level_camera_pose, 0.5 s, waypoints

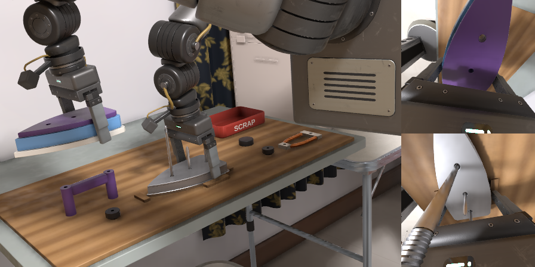R -51 424 1059, 10 99 9, -65 0 76, 106. L -237 271 906, 10 99 9, -65 0 76, 103. Base. Camera 1237, -3 31 95, 99 10 0
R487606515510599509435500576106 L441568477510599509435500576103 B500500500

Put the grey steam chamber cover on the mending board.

R487602515510599509435500576088 L441568477510599509435500576093
